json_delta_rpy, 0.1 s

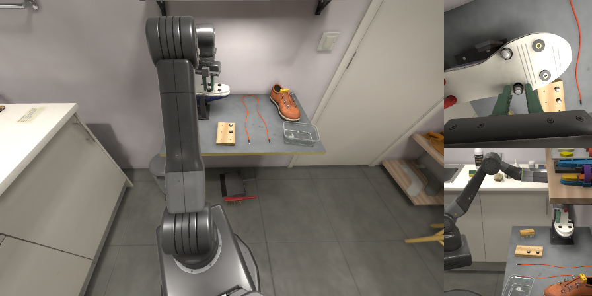R 653 -251 172, 0 0 -100, -54 -84 -1, 25. Camera -95 -29 608, 61 -24 -75, -36 -93 0

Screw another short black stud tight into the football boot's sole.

{"arm": {"position": {"x": -0.3, "y": 0.1, "z": 0.1}, "rotation": {"roll": 0.0, "pitch": 0.0, "yaw": 11.8}}}
